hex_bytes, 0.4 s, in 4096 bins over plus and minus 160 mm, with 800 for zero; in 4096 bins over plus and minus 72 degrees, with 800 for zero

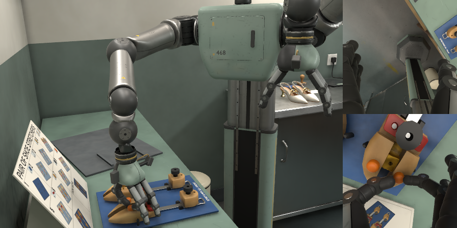R -136 527 841, 2 100 -3, 79 -3 -61, 11, tips 0 -17 129, 23 78 145, 0 12 131, -23 79 144. L 290 222 783, 0 100 0, -89 0 45, 126, tips 0 76 145, 23 -74 147, 0 -74 147, -23 -74 147. Base. Camera 1429, -1 29 96, 100 4 0

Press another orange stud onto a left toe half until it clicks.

8017FE84E800800800FFF800800800800800800800800800800800800800800800800800800000800800800800800800800800800800800800800800800
